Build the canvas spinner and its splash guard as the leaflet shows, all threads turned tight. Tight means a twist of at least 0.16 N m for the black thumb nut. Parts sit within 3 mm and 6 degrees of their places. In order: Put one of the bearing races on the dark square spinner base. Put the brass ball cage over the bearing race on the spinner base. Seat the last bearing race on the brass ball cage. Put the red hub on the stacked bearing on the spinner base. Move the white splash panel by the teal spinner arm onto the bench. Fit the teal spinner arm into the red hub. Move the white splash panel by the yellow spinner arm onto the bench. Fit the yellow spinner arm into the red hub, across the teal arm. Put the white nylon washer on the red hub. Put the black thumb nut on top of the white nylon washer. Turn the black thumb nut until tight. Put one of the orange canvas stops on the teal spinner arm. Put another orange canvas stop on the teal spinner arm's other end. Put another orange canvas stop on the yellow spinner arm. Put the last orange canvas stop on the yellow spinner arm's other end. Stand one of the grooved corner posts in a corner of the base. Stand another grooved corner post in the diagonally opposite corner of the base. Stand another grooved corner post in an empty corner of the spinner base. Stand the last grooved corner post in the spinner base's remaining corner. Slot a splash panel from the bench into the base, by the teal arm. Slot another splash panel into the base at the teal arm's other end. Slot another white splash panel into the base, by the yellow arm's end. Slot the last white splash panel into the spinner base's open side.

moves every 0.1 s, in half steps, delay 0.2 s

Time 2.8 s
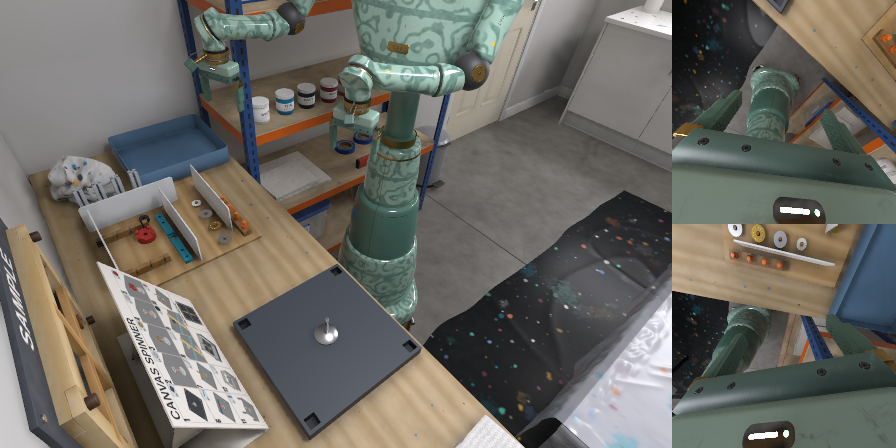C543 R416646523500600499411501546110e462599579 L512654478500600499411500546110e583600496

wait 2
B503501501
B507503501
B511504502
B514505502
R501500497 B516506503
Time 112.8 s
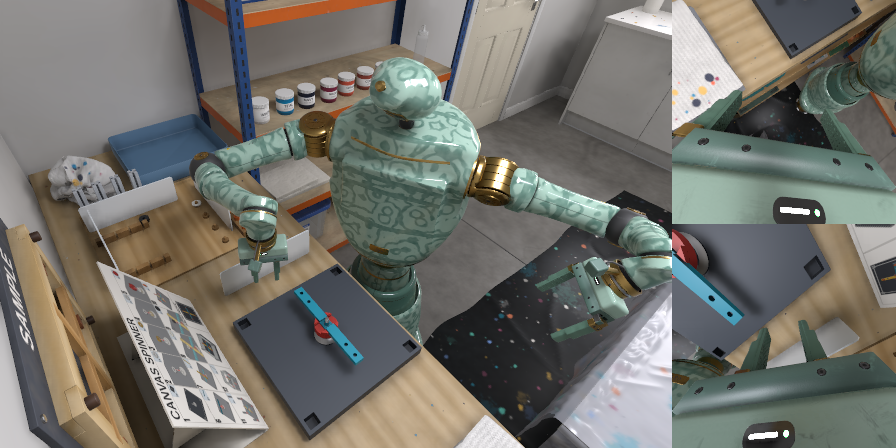C543 R458702408501600499401501484040e416661462 L610668364444582506511500599110e672656417

R413498572503526501500
R415496570501526502500
R418498571501528502500
R419498573501528502500
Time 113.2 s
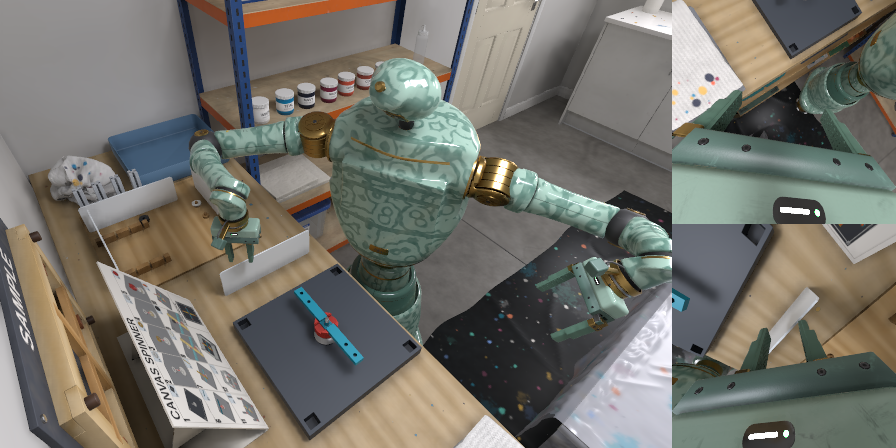C543 R439702423501600500400501503040e410658485 L610668365444583506511500599110e672656417

R417498574500526500500
R418496575502526499500
R421496576503526501500
R424496576501526502500
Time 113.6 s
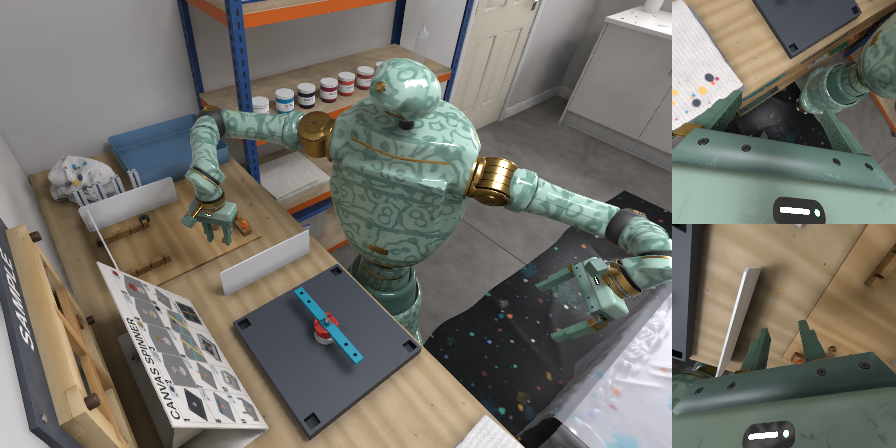C543 R422701438501600499403501523040e411651507 L610668365444583506511500599110e672656417

R422498578501528502500
R422496578500528500500
R425496578500526500500
R426498580501526502500
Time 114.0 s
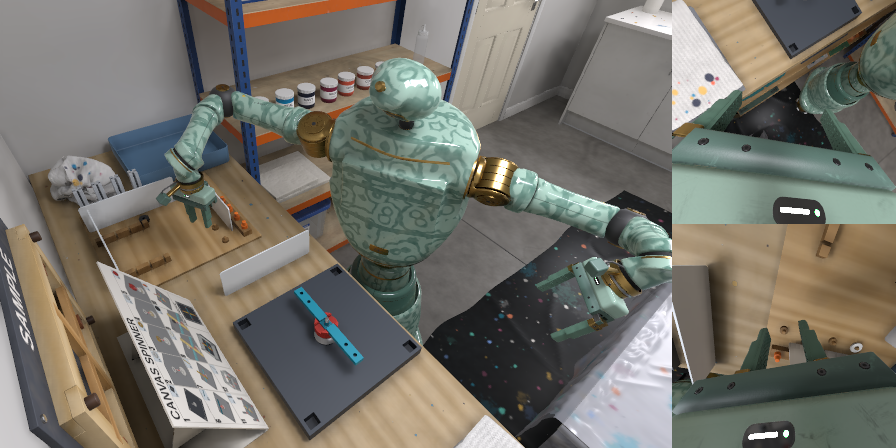C543 R405701455500600500409500542040e416643524 L610668365444583506511500599110e672656417

R426498580501526502500e524488539
R426496580501526502500
R426496580500526500500
R429498577500526500500
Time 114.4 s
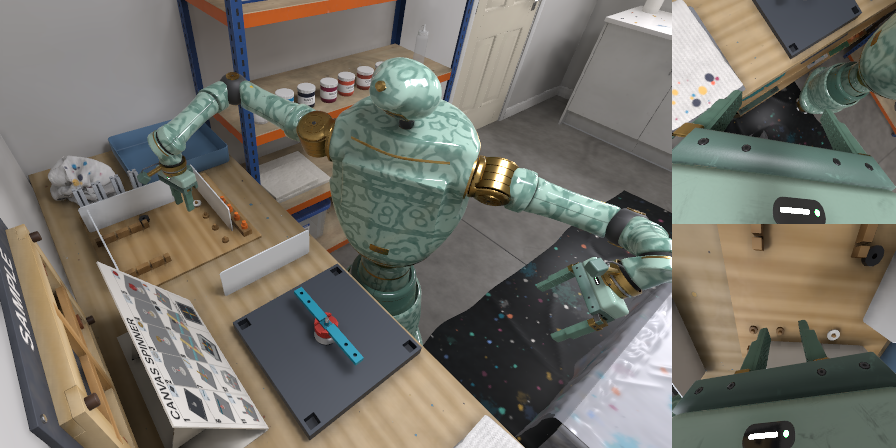C543 R387700474500600500421501561040e424637536 L610668365444583506511500599110e672656417

R433496572501524502500
R443496566501522502500
R452498554501518502500e501506502
R465500541501512502500
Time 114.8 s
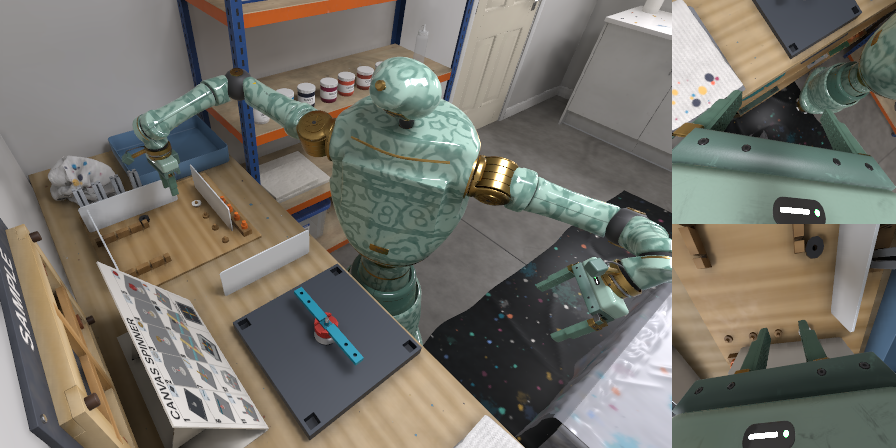C543 R373699490500600499433501575040e426635538 L610668365444583506511500599110e672656417

R473498528501508502500
R486498515500506500500
hold
R500500500
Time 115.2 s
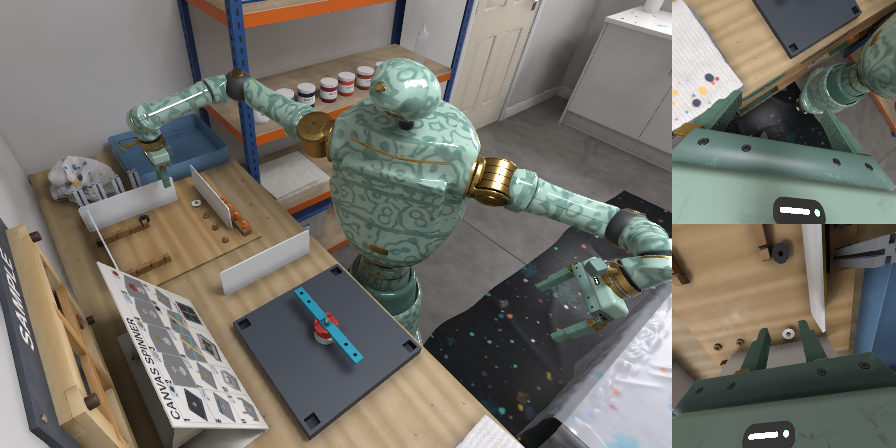C543 R367699496500600500439500579040e426636538 L610668365444583506511500599110e672656417

hold
R500500500501500502482
R489500498499500503500
R478502496498500504500
R467504494495498506500
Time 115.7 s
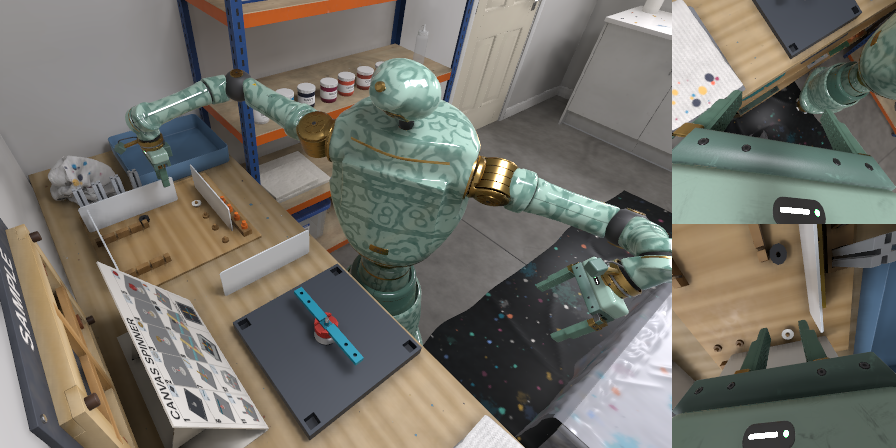C543 R367699496500600500439500579040e425636538 L610668365444583506511500599110e672656417

R457504493493498507500
R448506492492500510500
R440508490492500513500
R433508488490500514500
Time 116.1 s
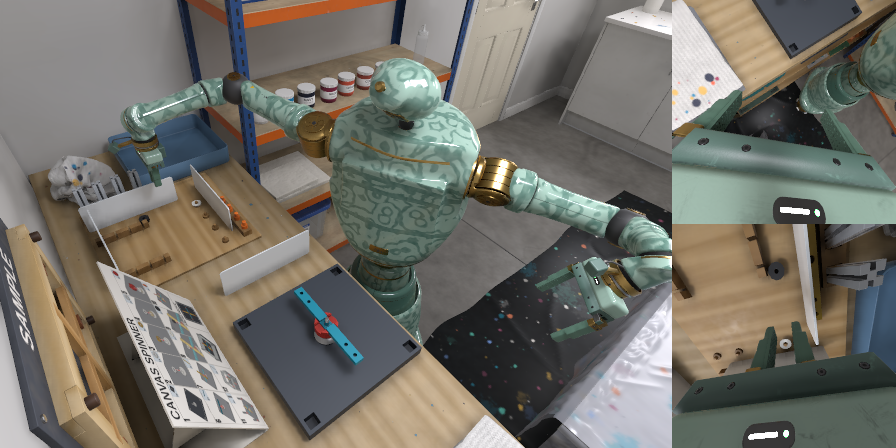C543 R360700495496600496438500579022e423638535 L610668365444583506511500599110e672656417

R429508488490500514500
R429510488490498514500
R434514489490498514500
R457528493
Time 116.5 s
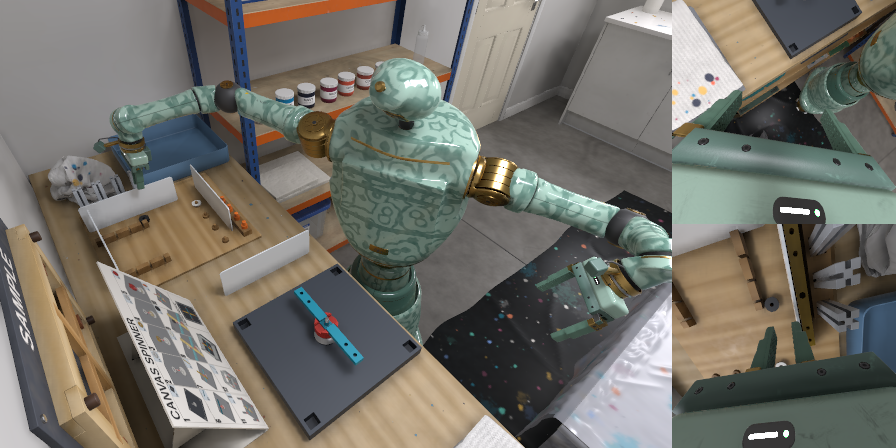C543 R346702493487599490439500579022e419643528 L610668365444583506511500599110e672656417

R479540498497500507500
R494542499
R500534500
R500524500
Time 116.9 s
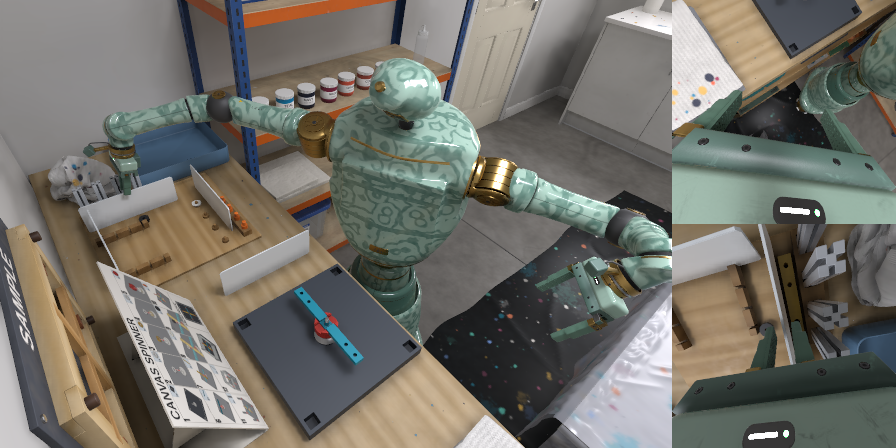C543 R336708491481597485438500578022e415646522 L610668365444583506511500599110e672656417

R501518502
R501510502
hold
hold
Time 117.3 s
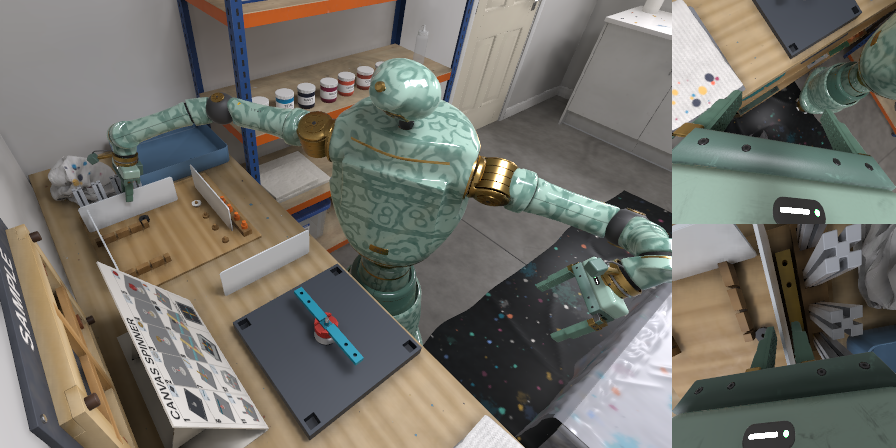C543 R336714491480597485438499578022e415647521 L610668365444583506511500599110e672656417

R500498500499500498478
hold
hold
hold
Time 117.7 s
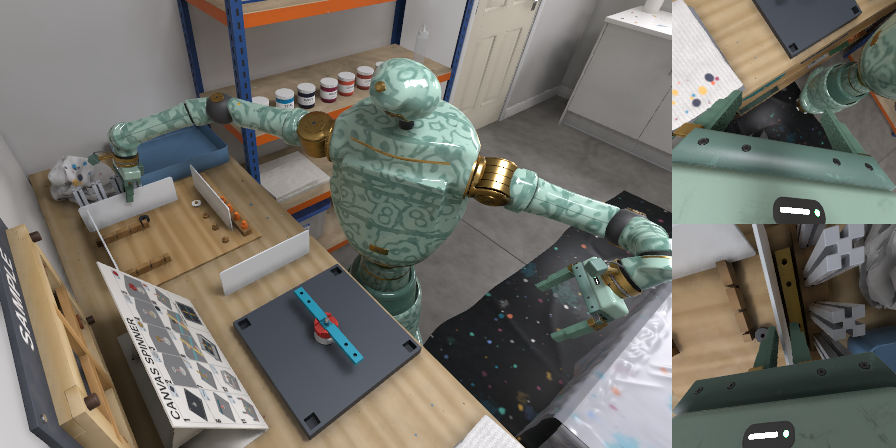C543 R336714491481597485438500578003e415647521 L610668365444583506511500599110e672656417

hold
hold
R500488500
R500476500
R501460502
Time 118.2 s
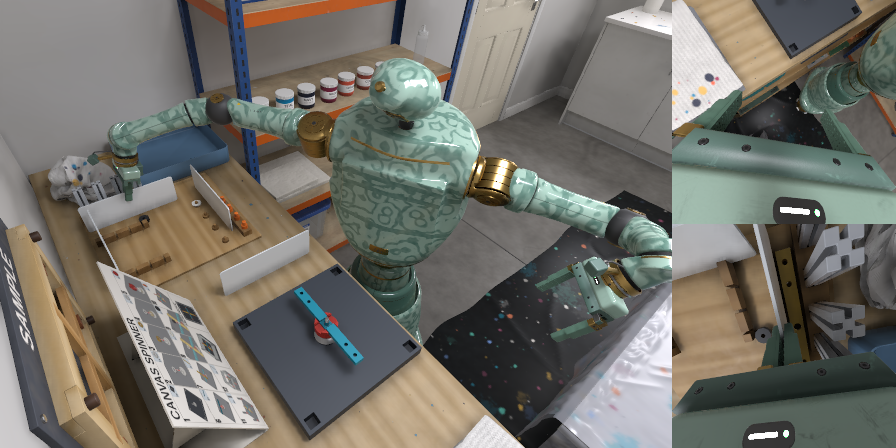C543 R336714491481597485438500578003e415647520 L610668365444583506511500599110e672656417

R502444499
R505426497501498502500
R508412494501492502500
R515404494500486500500
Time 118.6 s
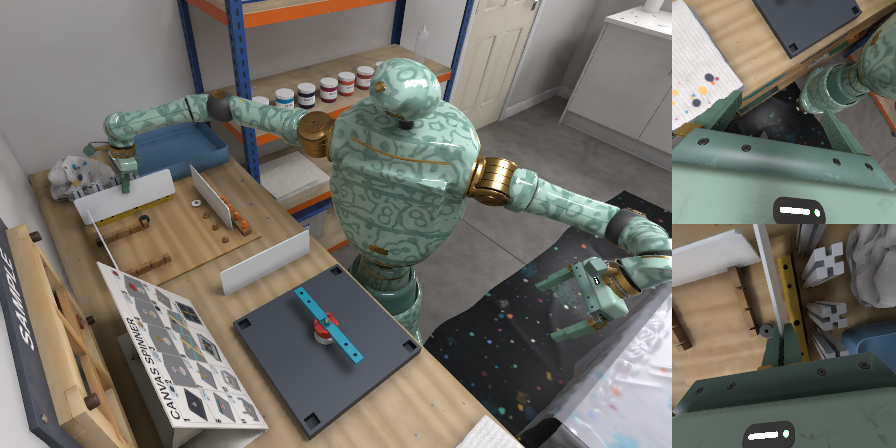C543 R336704491481597485438500578003e415646522 L610668365444583506511500599110e672656417

R525406487500478500500
R546438476500460500500e511496524
R568474465499442498500
R579504460501432497500
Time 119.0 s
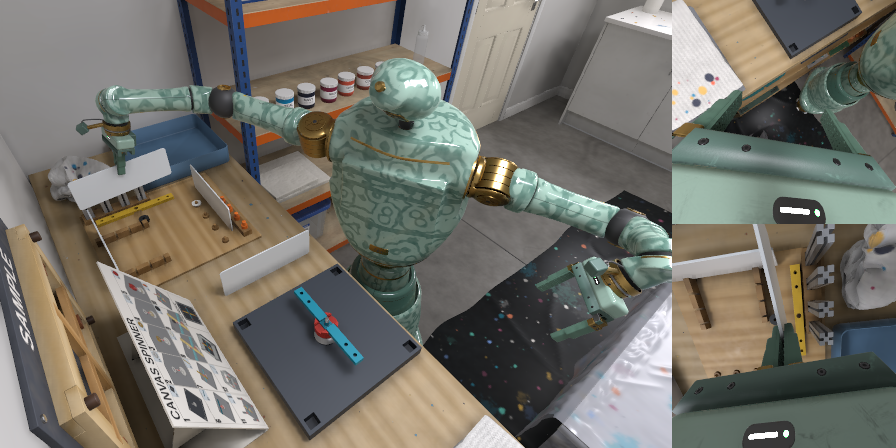C543 R341685489482597483428499569003e417643524 L610668365444583506511500599110e672656417

R582518461501430497500
R582524461499430496500
R583524462499430496500
R583526462499430498500
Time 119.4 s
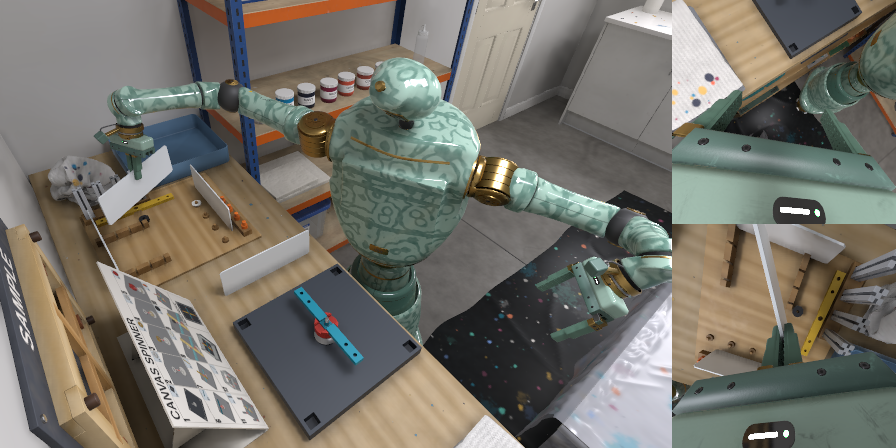C543 R357686481492597477404499527003e421642532 L610668365444583506511500599110e672656417

R583526462499430498500e509508513
R584524464501430497500e505510507
R584524464501430497500e501508502
R582524463501430497500e497506495
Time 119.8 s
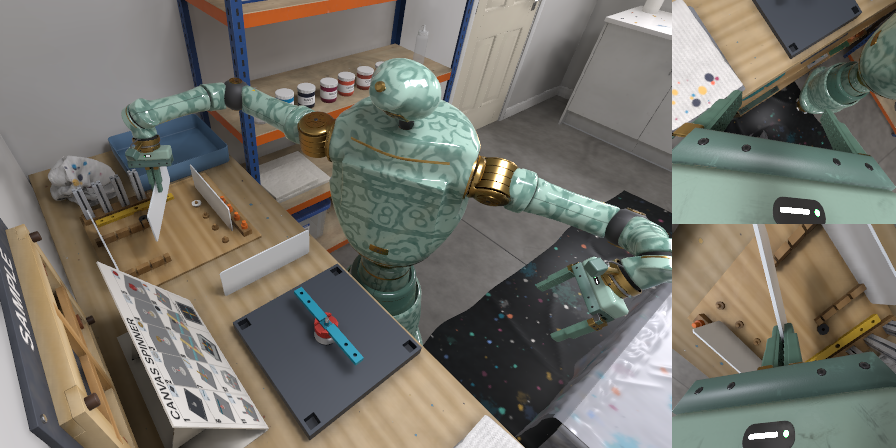C543 R374691473505597477403499476003e423643536 L610668365444583506511500599110e672656417

R583526465501430497500e493506490
R583526465501432497500e490506485
R581524466501432497500e488506482
R578524466499432498500e485508479
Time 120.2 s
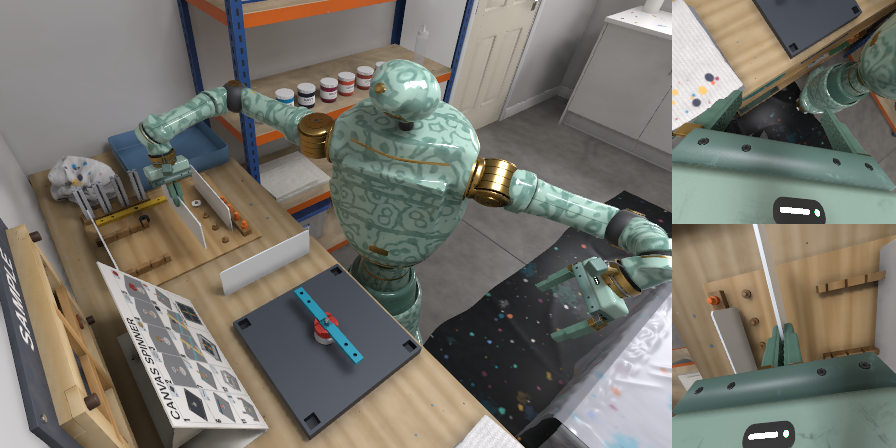C543 R392696465516597483427500431003e423644535 L610668365444583506511500599110e672657417

R578524466499432498500
R578522468501432497500
R576522470501432497500
R575522468499432498500
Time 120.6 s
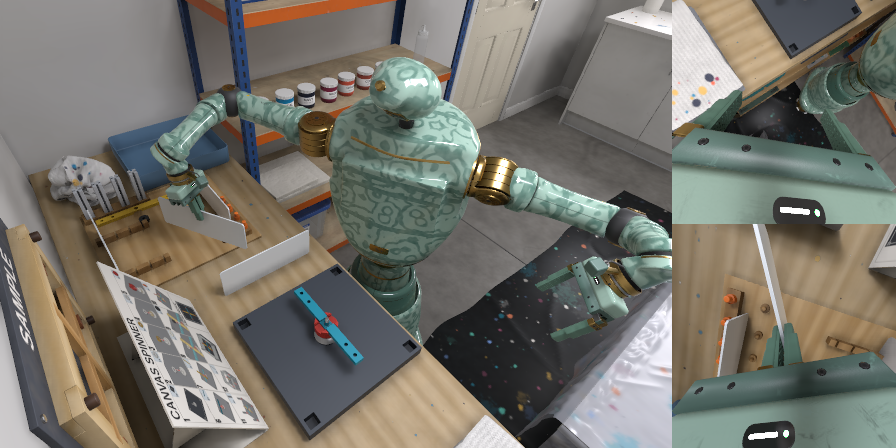C543 R408702457522597493470500405003e420646531 L610668365444583506511500599110e672656417

R575522468500434500500
R573522469500436500500
R569520470499438498500
R560518474501446497500
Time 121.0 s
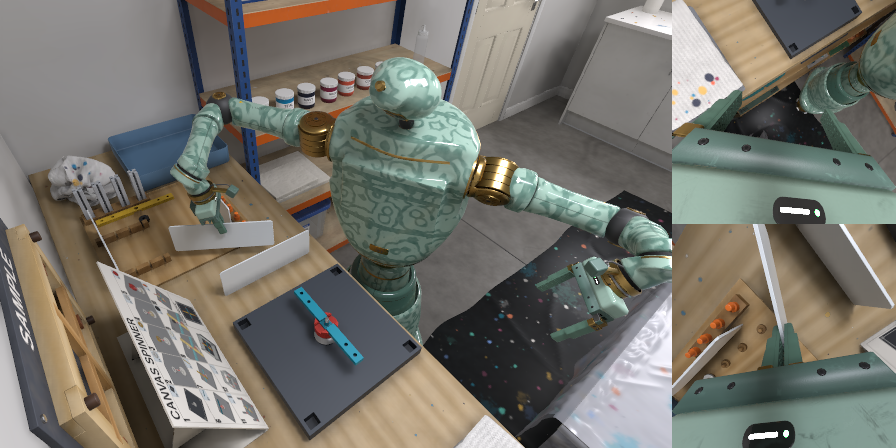C543 R426707449522597507526501403003e414648518 L610668365444583506511500599110e672656417

R549514479500456500500
R538510484500466500500
R528506488499476498500
R515504494499488498500
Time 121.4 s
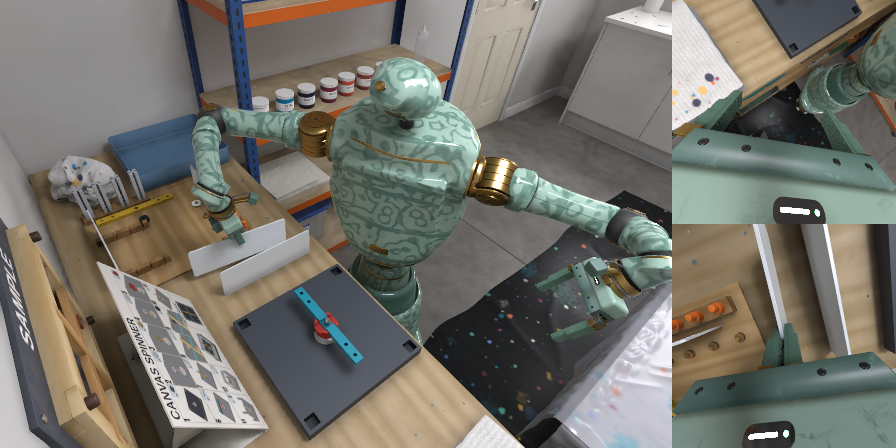C543 R437711445519597514555501417003e411650509 L610668364444583506511500599110e672656417

hold
R498498501500500500500
hold
hold
R500504500
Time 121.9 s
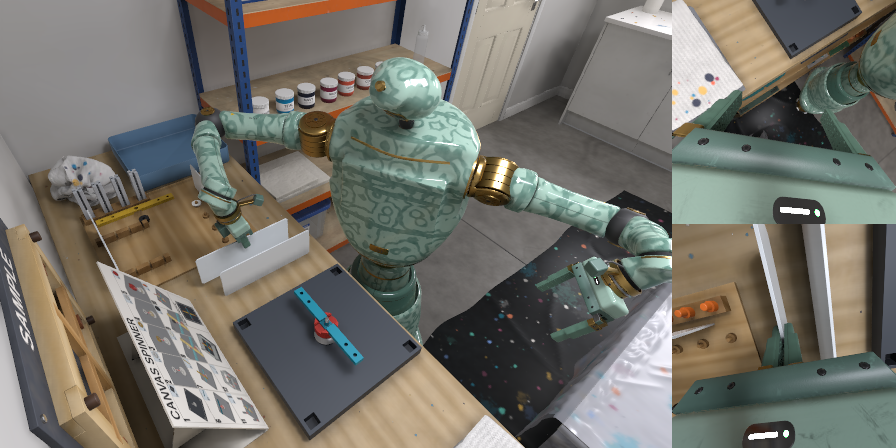C543 R439711444519597515562500421003e410651505 L610668365444583506511500599110e672656417

R500508500
R500512500
R500514500
R501514502
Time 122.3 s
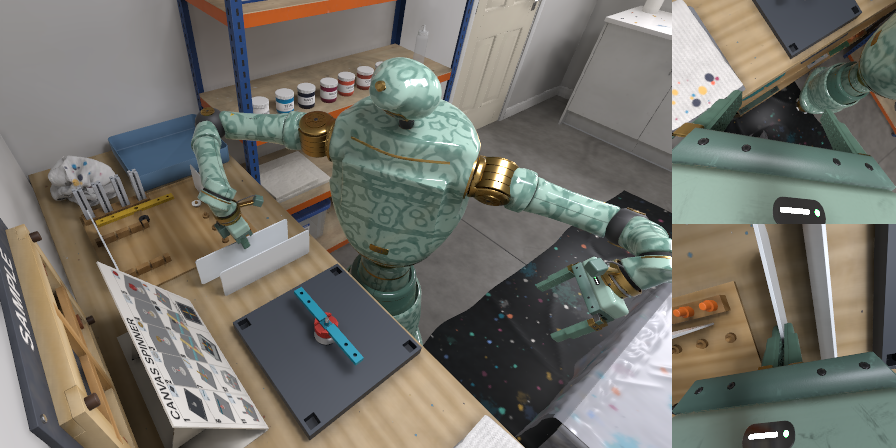C543 R439712444519597515562500421003e410651505 L610668365444583506511500599110e672656417

R501512502
R501508502
R500506500
hold
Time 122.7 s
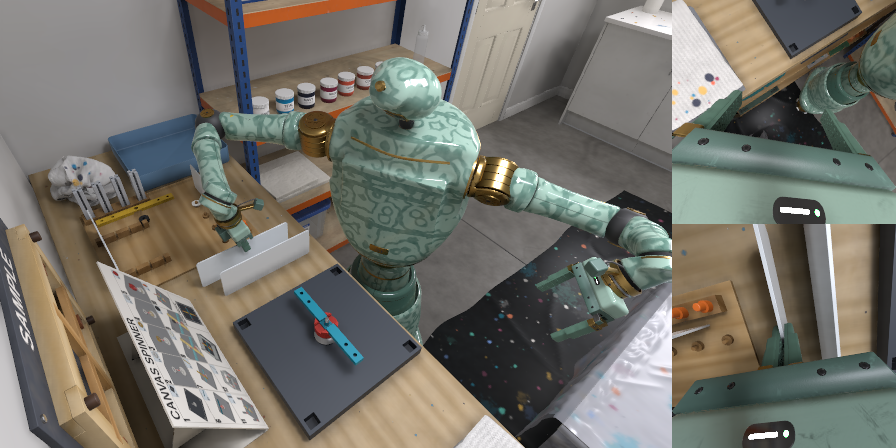C543 R439716444519597515562500421003e410652504 L610668365444583506511500599110e672656417

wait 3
R500500500
R500502500
hold
hold
R501502502500500500510
